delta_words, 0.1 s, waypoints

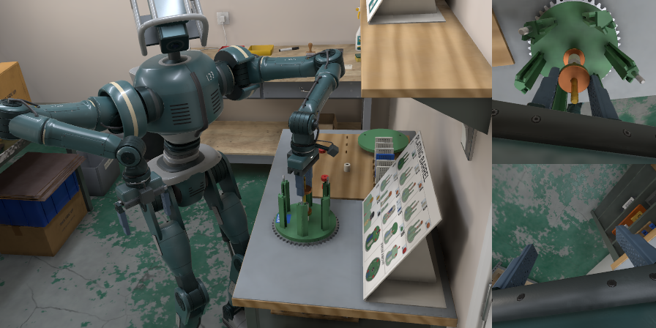R -324 735 1012, 0 100 0, 79 0 62, 110. L 107 768 1164, 0 100 0, -53 0 -85, 41. Base. Camera 905, -4 50 86, 100 8 0

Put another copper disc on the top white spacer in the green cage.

R right 0 L left 1 down 33 cw 1 close 10 B500500500
